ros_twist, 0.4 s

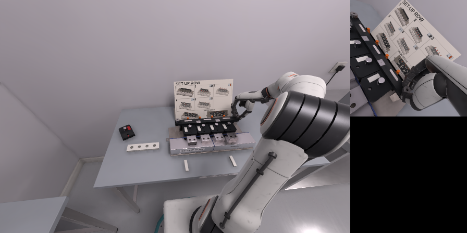R 550 -308 956, -2 1 -100, 91 42 -2, 15, tips 22 49 176, 34 84 178, 8 86 177, -14 58 85, -30 57 76. Base. Head -6 42. Camera 24 146 1457, 74 -8 -67, -10 -99 0

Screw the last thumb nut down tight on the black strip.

twist: {linear: {x: 0.000, y: 0.001, z: 0.000}, angular: {x: -0.01, y: -0.02, z: -1.24}}
gripper: {position: 0.000}
thumb: {thumb_x: 0.000, thumb_y: 0.000, thumb_z: 0.000}
index: {index_x: 0.001, index_y: -0.002, index_z: -0.002}
middle: {middle_x: 0.000, middle_y: 0.000, middle_z: 0.000}
ring: {ring_x: -0.002, ring_y: 0.003, ring_z: -0.006}
little: {little_x: -0.001, little_y: 0.003, little_z: -0.007}
cmd_vel: {linear: {x: 0.000, y: 0.000}, angular: {z: 0.000}}
head: {pan: 0.00, tilt: 0.00}
